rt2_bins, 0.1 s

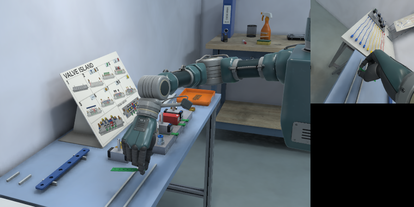R 434 176 88, 4 1 -100, -10 100 0, 0, tips 15 36 123, 16 57 125, 6 44 66, -10 42 59, -22 41 54. Base. Camera 51 859 556, 42 -84 -34, -89 -45 -1

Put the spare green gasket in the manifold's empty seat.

0 129 122 138 128 127 128 255 128 128 128 128 128 128 128 128 128 128 128 128 128 128 128 128 128 128
